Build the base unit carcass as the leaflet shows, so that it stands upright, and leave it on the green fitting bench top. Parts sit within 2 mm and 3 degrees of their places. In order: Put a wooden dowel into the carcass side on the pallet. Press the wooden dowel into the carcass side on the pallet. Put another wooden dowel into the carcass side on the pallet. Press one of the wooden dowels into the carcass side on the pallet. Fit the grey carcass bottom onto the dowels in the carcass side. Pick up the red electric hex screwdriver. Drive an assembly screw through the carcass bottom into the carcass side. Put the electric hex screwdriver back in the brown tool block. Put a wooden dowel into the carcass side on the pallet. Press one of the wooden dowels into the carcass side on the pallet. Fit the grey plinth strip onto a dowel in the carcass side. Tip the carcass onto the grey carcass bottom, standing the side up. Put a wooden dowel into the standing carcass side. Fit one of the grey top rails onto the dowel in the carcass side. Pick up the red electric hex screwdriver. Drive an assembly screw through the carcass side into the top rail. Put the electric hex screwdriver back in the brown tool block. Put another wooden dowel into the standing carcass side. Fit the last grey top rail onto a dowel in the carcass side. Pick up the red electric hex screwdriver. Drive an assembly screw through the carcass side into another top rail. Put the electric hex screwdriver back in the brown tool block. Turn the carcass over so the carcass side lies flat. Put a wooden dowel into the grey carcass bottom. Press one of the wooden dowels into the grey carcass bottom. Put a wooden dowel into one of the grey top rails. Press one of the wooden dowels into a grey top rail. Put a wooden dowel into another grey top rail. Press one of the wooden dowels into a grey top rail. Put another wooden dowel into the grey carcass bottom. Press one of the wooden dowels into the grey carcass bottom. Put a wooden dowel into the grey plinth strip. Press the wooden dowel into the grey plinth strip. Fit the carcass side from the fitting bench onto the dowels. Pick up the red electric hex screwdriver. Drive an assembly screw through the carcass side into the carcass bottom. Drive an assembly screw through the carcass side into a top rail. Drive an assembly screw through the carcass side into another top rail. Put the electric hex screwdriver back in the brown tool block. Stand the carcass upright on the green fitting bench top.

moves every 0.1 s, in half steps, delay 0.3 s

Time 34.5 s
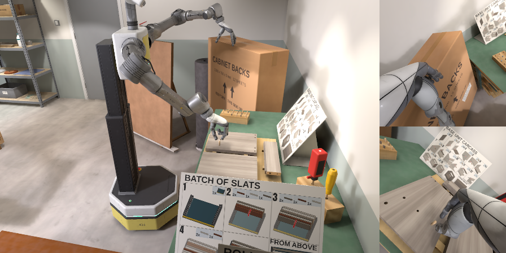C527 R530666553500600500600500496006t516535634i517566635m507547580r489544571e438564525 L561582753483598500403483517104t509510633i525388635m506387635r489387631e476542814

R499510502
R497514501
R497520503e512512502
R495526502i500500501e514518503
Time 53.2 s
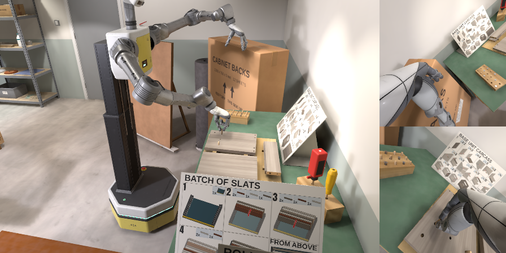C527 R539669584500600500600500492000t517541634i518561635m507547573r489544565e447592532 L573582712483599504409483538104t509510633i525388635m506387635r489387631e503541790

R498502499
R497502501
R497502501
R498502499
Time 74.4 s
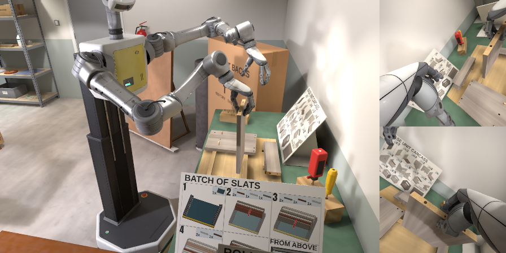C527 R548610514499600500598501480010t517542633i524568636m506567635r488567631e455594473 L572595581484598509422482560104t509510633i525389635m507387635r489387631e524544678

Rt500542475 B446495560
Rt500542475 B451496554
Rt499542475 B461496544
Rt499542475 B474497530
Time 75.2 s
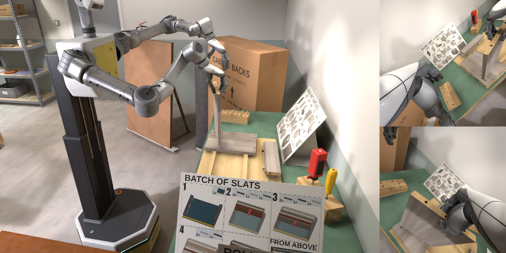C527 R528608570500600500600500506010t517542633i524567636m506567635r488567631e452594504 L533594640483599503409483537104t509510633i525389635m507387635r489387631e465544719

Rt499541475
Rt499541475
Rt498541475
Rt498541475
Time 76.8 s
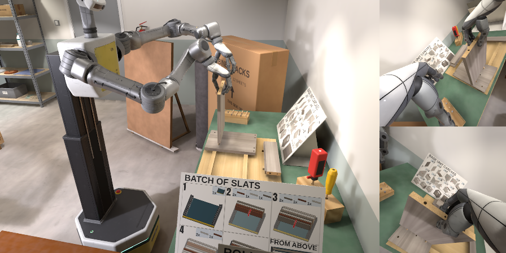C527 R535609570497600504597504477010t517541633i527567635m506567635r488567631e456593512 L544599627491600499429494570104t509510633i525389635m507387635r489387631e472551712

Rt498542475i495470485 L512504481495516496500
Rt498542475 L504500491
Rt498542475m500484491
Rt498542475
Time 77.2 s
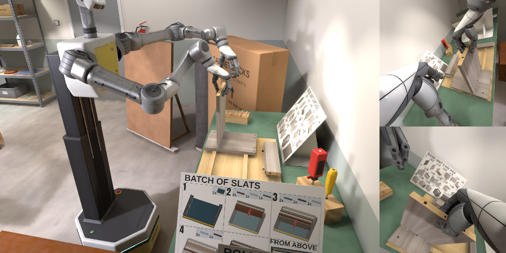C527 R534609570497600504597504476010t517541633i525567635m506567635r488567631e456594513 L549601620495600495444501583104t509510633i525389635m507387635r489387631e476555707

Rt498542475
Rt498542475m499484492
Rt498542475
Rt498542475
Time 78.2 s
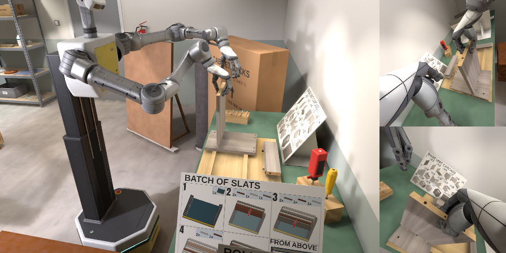C527 R534609570497600504597504476010t517541633i525567635m507567635r488567631e456594513 L549601620495600495445502583104t509510633i525389635m507387635r489387631e476555707

R495496496499498502500t498542475
R495498496t498542475
Rt498542475
Rt498542476
Rt498542475
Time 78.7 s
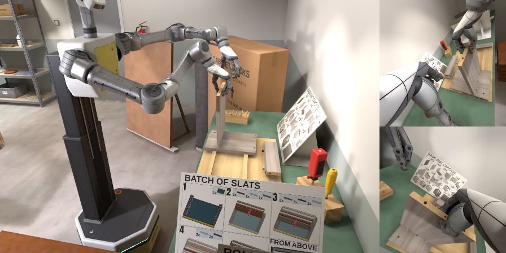C527 R534610570496600503597505477010t517541633i525567635m507567635r488567631e456593513 L549601620495600495445502583104t509510633i525389635m507387635r489387631e476555707

Rt498542475
R494494498t498542476
R494494498499500502500t498542476
R494494498t498542476
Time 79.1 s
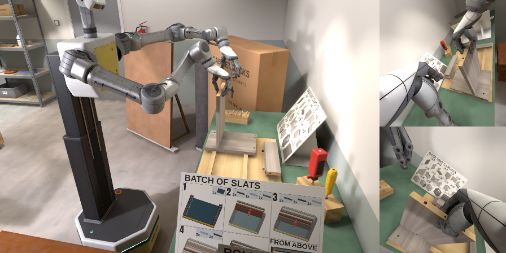C527 R534610570496600503597505477010t517541633i525567635m507567635r488567631e456594513 L549601620495600495445502583104t509510633i525389635m507387635r489387631e476555707

Rt498542475
Rt498542475
Rt498542475
Rt498542476
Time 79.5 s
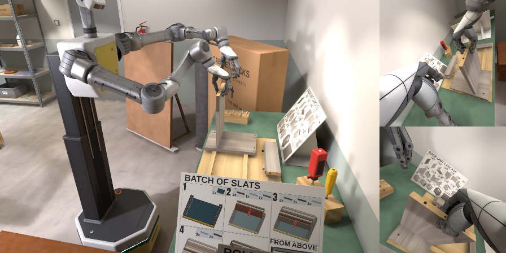C527 R534610570495600503597506477010t517541633i525567635m507567635r488567631e456593513 L549601620495600495445502583104t509510633i525389635m507387635r489387631e476555707

Rt498542476
R498498499t498542476
R498502499t498542475
R496504499t498542475
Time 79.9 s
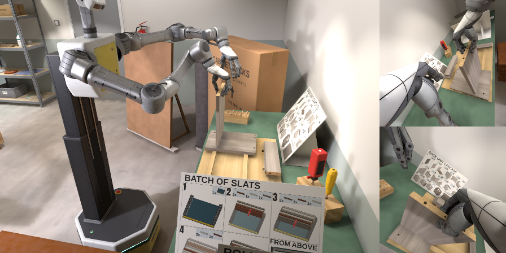C527 R534610570495600503597506477010t517541633i525567635m507567635r488567631e456593513 L549601620495600495445502583104t509510633i525389635m507387635r489387631e476555707

R496508499t498542476
R496516499t498542476
R494522498t498542476
R496528499t498542476
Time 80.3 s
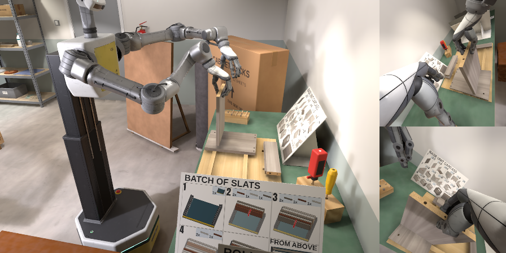C527 R534612570495600503597506477010t517541633i525567635m507567635r488567631e455594513 L549601620495600495445502583104t509510633i525389635m507387635r489387631e476555707

R496530499t498542476
R497528497t507545471i496471486m498486494r500494498
Rt507545471
Rt507545471
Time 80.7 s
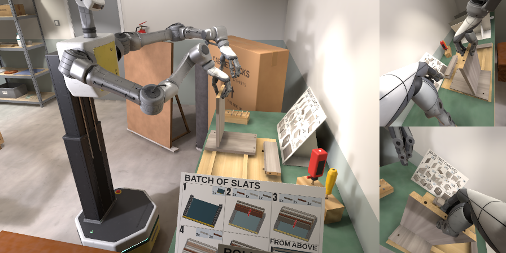C527 R534613570496600503597505477009t517541633i525567635m507567635r488567630e455596513 L548600620496600495445502583104t509510633i525389635m507387635r489387631e476555706

Rt507545471i497470486
Rt507544472
Rt507544472
R494528498t503525489i498484494m500492497r500497499 L497498492500496500500t501495501i500502500m500504500r500504500
R494524498t500501500i499500500m500499500r500499500 L489496485500486500500t501491501i500505500m500507500r500507500
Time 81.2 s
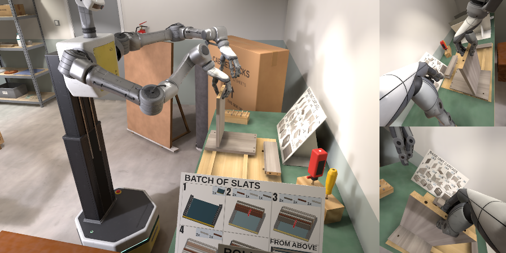C527 R534613570496600503597504478009t517542633i524567635m506567635r488567630e455596513 L548601620495600495445502583104t509510633i525389635m507387635r489387631e476555706

R496520499501500503500t500499500i499501500m500501500r500501500 L483494478500476500500t502489500i500508499m500510500r500510500e497488503
R497514497502500501500 L477494472500470500500t502490500i500505499m500511500r500510500
R494500498t500500499i500501500m500501500r500501500 L472490468500468500500t502490500i500503498m500511500r500511500
R492492499m500501500r500502500 L467488468500466500500t502490500i500504499m500511500r500511500
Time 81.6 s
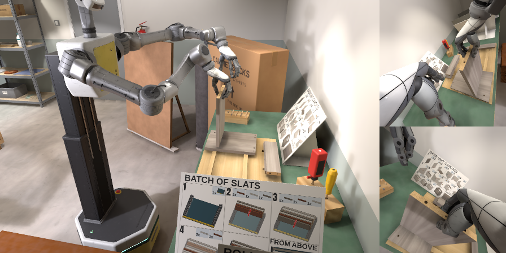C527 R534615570496600503597505478013t517539633i524569635m506568635r488567631e455596513 L547600617496600494436502577090t510501634i525397637m506394635r489394631e476554707

R494492500501500498500t499496500i500505500m500505500r500505500 L468490471500466500500t502489500i500507499m500511500r500511500
R496492499t498488501i501508500m500509500r500508500 L473492470500468500500t502489500i500510500m500511500r500511500
R499494497t498489501i501508499 L478492474500474500500t502490500i500510500m500511500r500511500
R499496497i501503500m501503500 L484494481500480500500t501491500i500511500m500511500r500511500
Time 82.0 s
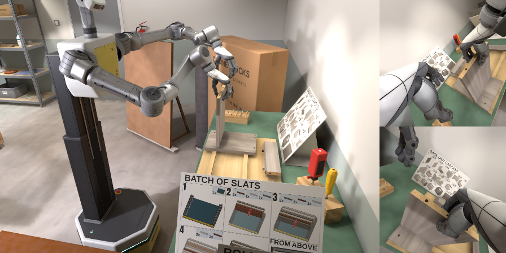C527 R534615570497600504597504478017t517538633i524571636m506571635r488570631e454597513 L541599611497600494419501558067t512489634i525403635m506408635r489408631e476553706

Ri500499500m501499500r501500501 L490498487500488500500t501491500i500511500m500510500r500510500
R496496500501500498500i500497500m501497500 Lt500497500i500511500m500505500r500505500
L494498498t500498500i500505500m500503500r500503500
Rr500499500 Lt500498500i500505500
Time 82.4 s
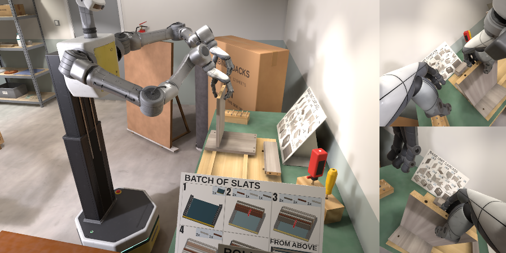C527 R534614570497600504597504478033t515528634i525577635m506577635r488577631e454596513 L538598607498600493410502545042t514477634i525417635m506422635r489421631e478553703

Ri500499500 Lt500496500i500502500m500502500
R497500497 Lt501483496i499509498m500505498
Lt500499500i500501500m500501500
Lm500499501
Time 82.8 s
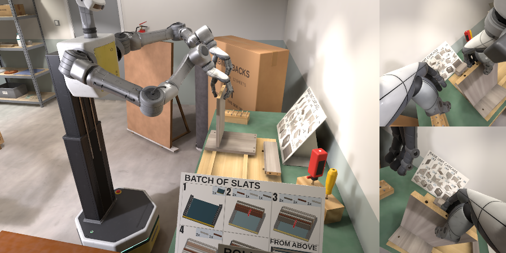C527 R534614570497600504597504478032t515527634i525575635m507575635r489576632e454597513 L538598607498600493410502545033t515474634i525424635m506425635r489424631e478553703

Lm500497501
hold
hold
hold
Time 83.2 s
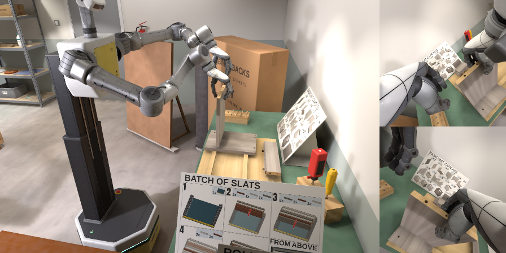C527 R534614570497600504597504478031t515527634i525575635m507575635r489575632e454597512 L538598607498600493411501545030t515472634i524426635m506426635r489424631e478553703

R496494499 L497498497
R496474499 L495500485
R495454496e510470497 L491502473
R488444480501496498500 L488504463
R478446462501490496500 L487504456
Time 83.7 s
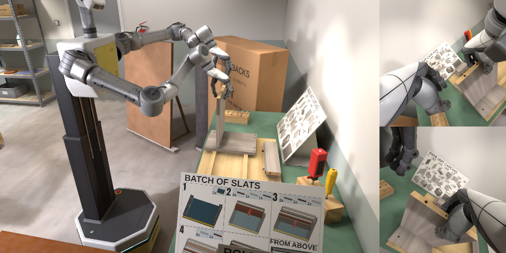C527 R534612570497600504597504478031t515527634i525575635m507575635r489575632e455596513 L538598606498600493411501545032t515473634i525426635m506425635r489424631e478553702

R467464442504486495500 L486504454e518506464
R460484427504482495500 L487504456e516502463
R461494429504482495500 L490508466
R467500442503486497500 L492514477
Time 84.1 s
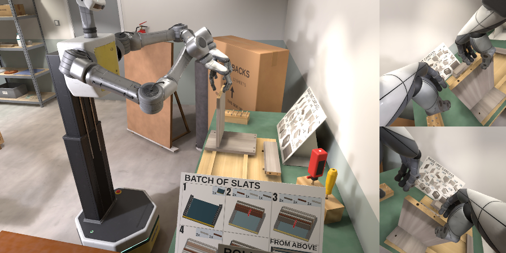C527 R530602563500600505599501484031t515527634i525575635m507575635r489575632e452592504 L536599597498600493411501545032t515473634i525426635m506425635r489424631e482554696

R479508466503492499500 L495514492
R490518487502496501500 L496514500
R496512499500498500500 L499508504
R497504501
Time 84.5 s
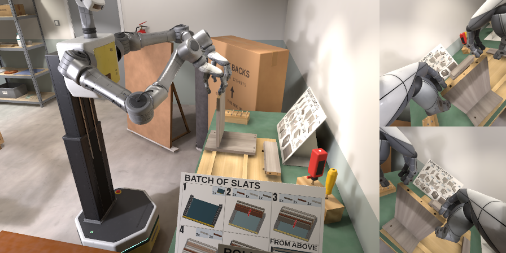C527 R524602550502600508600498494031t515527634i525575635m507575635r489575632e444596491 L535602591498600493411501545032t515473634i525426635m506425635r489424631e484556692

hold
hold
R496498499
hold
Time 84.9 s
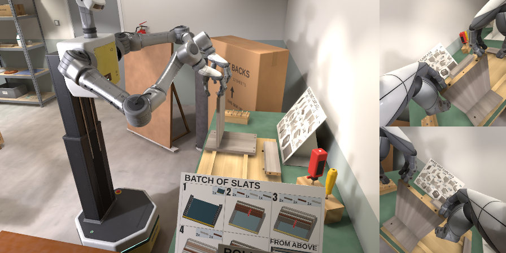C527 R524604550502600508600498495031t515527634i525575635m507575635r489575632e443597491 L535603592498600493411501545032t515473634i525426635m506425635r489424631e484557692

L497498501
L497498503
hold
hold
L498498499
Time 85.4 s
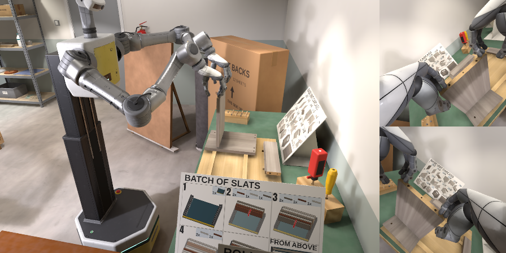C527 R524604550502600508600498495031t515527634i525575635m507575635r489575632e443597491 L535603592498600493411501545032t515473634i525426635m506425635r489424631e483557692

hold
R498504499 L498504499
R498516499 L496516500
R496524500 L496524500
R496532500 L498526499
R498542499m499502502 L500536500
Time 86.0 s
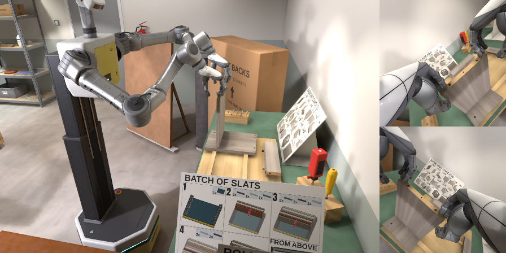C527 R524605550502600508600498495031t515527634i525575635m507575635r489575632e443598491 L535604592498600493411501545032t515473634i525426635m506425635r489424631e483558693

R501550498t500499501m499501503 L500544500m500499502
R501556498m499502503 L500550500
R500560500i501501501 L501556503i501499501m500498503
R500560500m500503504 L501556503
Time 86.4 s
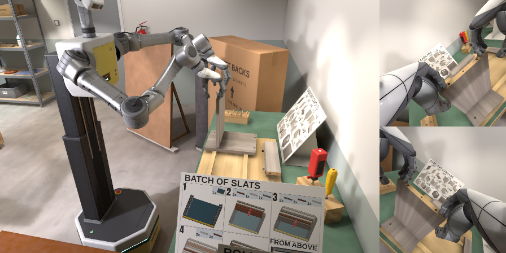C527 R523607550505600508600495495031t515527634i524574635m507574633r489575632e441600490 L535607592500600492411504545031t515473634i524426635m506426633r489424631e484561692

Ri501502502m500504505 Li501497502m500496504
R503558497 Lm500495505
Rm500505506 Li501496502
Ri501502502 Lm500495505
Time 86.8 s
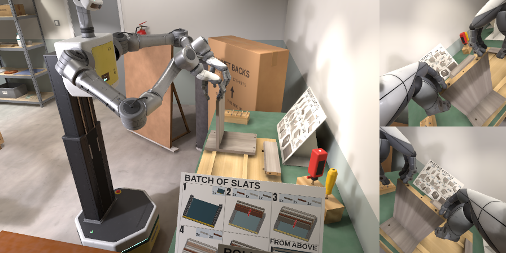C527 R523608550508599508600492495031t515526635i524574634m506573633r489575632e441602491 L534608592503600491411507545029t515473634i525427634m506428633r489424631e483563693

Rm500506506 Lm500494505
Ri501503502m500506506 Li501496502
Li501496502m500494506
Rm499506507 L503554499i501496502
R503548497i502502501m499506506 L503542499t499504500i501492501m500490505r500497500
R503526497m499507506 L503520499t499507500i501487501m500484505r500493500
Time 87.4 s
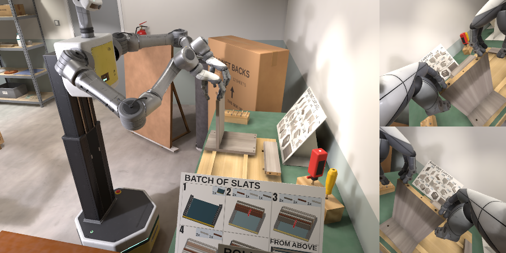C527 R523608550509599507600491495032t515526635i525574636m507574634r489575632e440602490 L534608592504600491411507545031t515473634i525426636m506426634r489424631e483563693

R504502495e503498503 L504494500t498510500i501482500m500480504r500490500e502474494
R498478493i499500499e511472498 L504470500503498510500t498511500i500484499m500475503r500489500
R487464473503500510500i499499499m500506504 L509450510502490505500t498511500i500492499m500473500r500489500
R470462445501500509500i499499499m500501500 L515436523502480501500i499498499m500495497
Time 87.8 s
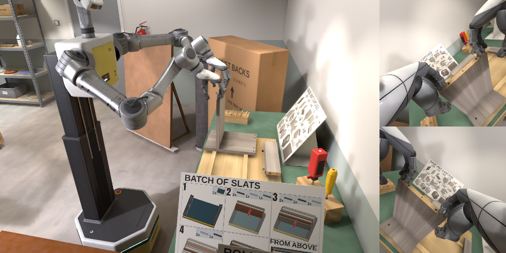C527 R524607550505600507600495496033t515526635i526576637m506574637r489575632e442601491 L535607592501600493411504545047t514479634i526414637m506419637r489418631e483560692

R458470426499500508500m501495496 L518444526502476501500t499505500i499502500m500506498
R456480414499500508500 L515462521502478501500m500510499
R461486408500500511500m500497497 L514482514502486501500i500501500m500506499
R466488405499500513500 L509496505
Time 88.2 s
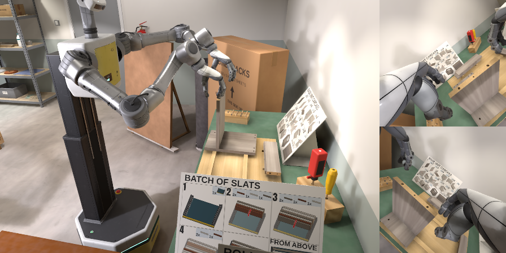C527 R519601539499600507600501495034t515526635i525575636m506578639r489575632e439595483 L539597596499600494406501533070t512490634i525407635m506401636r489407631e483553692

R465488407498500512500
R463486408498500510500 L497500501
R461484412498500510500
R463486417498500510500
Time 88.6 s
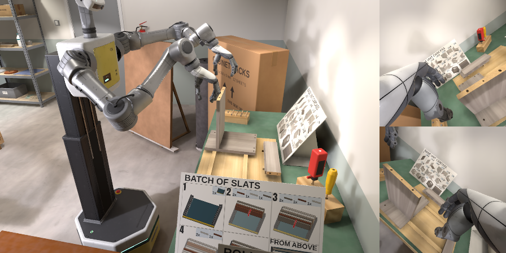C527 R511598518491599506599509495033t515526635i525575635m506575636r489575632e429592472 L542594598499600494404500527068t512491634i525408635m506407635r489407631e483551692

R470488433
R479494453498498506500
R489496474
R495496492
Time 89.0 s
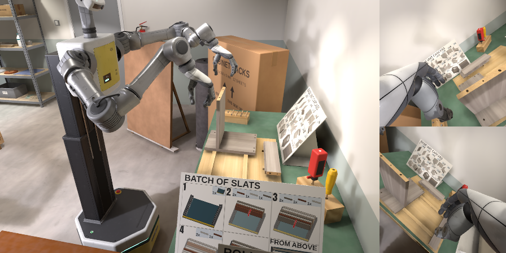C527 R504595500486599506599515496033t515526635i525575635m506575636r489575632e419588463 L541594598499600494404501527068t512491634i525408635m506407635r489407631e483551692

hold
hold
hold
hold
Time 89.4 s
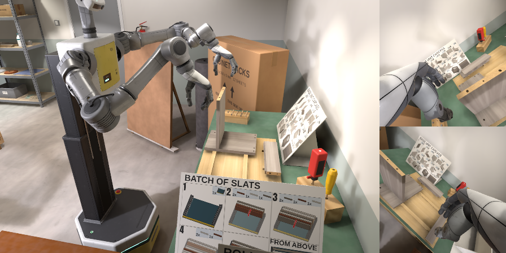C527 R503595497484599505599517496033t515526635i525575635m506575636r489575632e417587462 L542594598499600494404501527068t512491634i525408635m506407635r489407631e483551692

hold
R499500504
hold
R499500504 L497500503
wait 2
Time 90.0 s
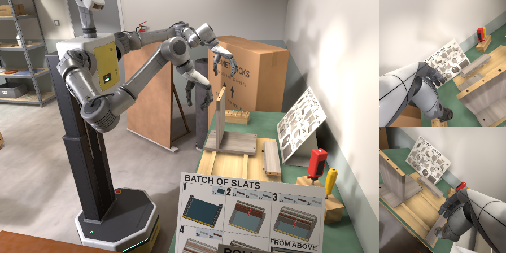C527 R503595497484599505599517496033t515526635i525575635m506575636r489575632e418587462 L542594598499600494404501527068t512491634i525408635m506407635r489407631e483551692

hold
B503500496
B509500488
B516499479
B523499470
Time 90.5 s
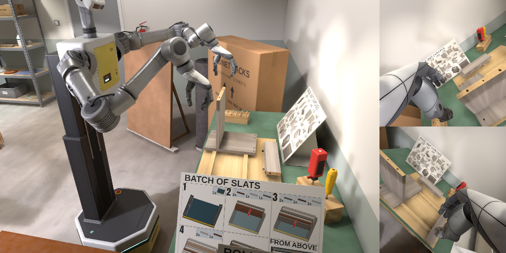C527 R503595497484599505599517496033t515526635i525575635m506575636r489575632e417587462 L541594598499600494404501527068t512491634i525408635m506407635r489407631e484551691

B530499461
B535498454
B540497448
B543497443
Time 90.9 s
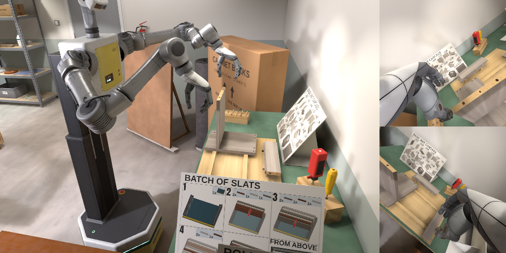C527 R502595485484599506598517489033t515526635i525575635m506575636r489575632e414587455 L548594583499600494406501534068t512491634i525408635m506407635r489407631e501552677

L496498499 B545497440
B548496437
B548496437
B548497437
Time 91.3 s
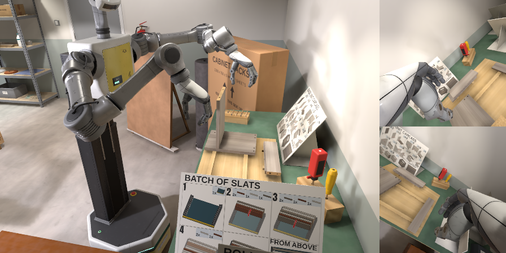C527 R498595457485599509595517473033t515526635i525575635m506575636r489575632e405587442 L560595546498600495413501549068t512491634i525408635m506407635r489407631e529552646

B546497440
B543497443
B539497448
B535498454
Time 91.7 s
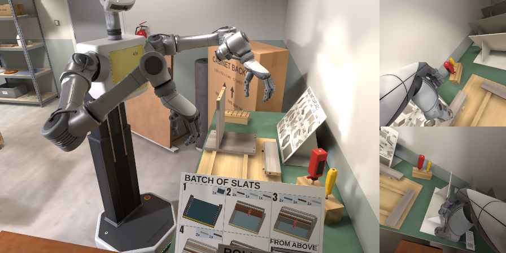C527 R487595426487599511588517455033t515526635i525575635m506575636r489575632e393587429 L565595501497600496424500565068t512491634i525408635m506407635r489407631e554551606

B529498461
B523499469
B517499479
B510500488
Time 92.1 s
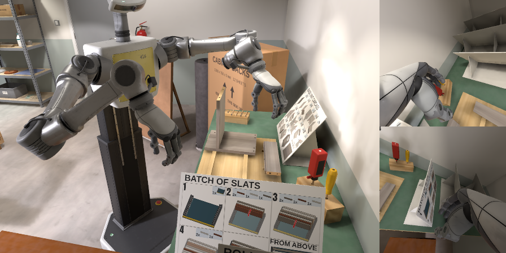C527 R474595404489599513580517442033t515526635i525575635m506575636r489575632e382587421 L563595466496600496435500576068t512491634i525408635m506407635r489407631e567551574

hold
hold
hold
hold
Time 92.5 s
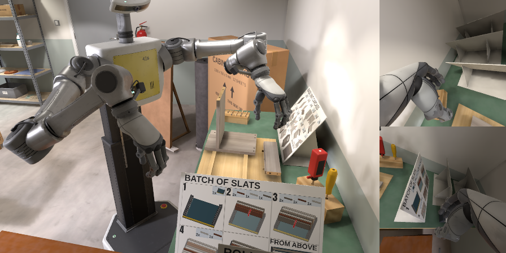C527 R469595395490598514576517438033t515526635i525575635m506575636r489575632e379587419 L561595453496600497439500580068t512491634i525408635m506407635r489407631e571551563

hold
hold
hold
R498496506
